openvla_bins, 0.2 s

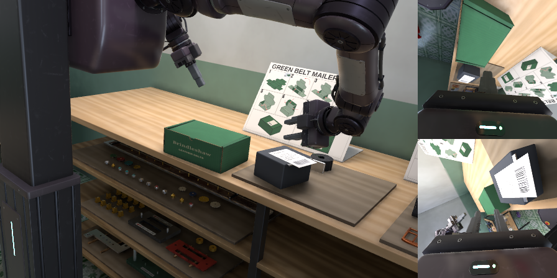R 213 -25 1045, -49 12 86, -8 98 -18, 30. L -26 -179 1248, 46 86 21, 31 -38 87, 0. Base. Camera 1282, 8 -94 -33

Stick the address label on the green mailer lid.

163 134 109 156 118 113 70 140 118 129 121 139 156 0 128 128 128
